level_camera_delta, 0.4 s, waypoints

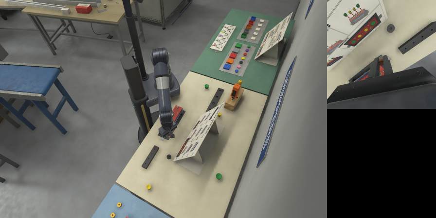R -72 1220 672, 0 100 0, -80 0 -60, 14. Base. Camera 1356, -7 81 59, 100 9 0

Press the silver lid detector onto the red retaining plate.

R515487646500556500486 B500500500
